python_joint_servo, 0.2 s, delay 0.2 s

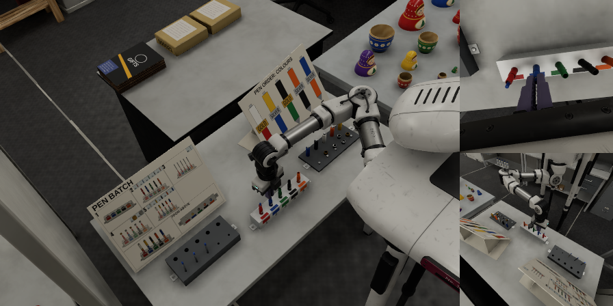R joints 49 93 -91 130 -88 87 -104, 594 103 117, 0 0 -100, 9 -100 0, 5. Torso joints 658. Base. Camera -41 640 1362, 54 -35 -77, -66 -74 -13
arm.servo_j([0.848, 1.628, -1.593, 2.267, -1.543, 1.521, -1.809])
arm.gripper.move(0.005)
torso.move(0.658)
base.move(0.000, 0.000, 0.000)

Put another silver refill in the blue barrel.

arm.gripper.move(0.023)
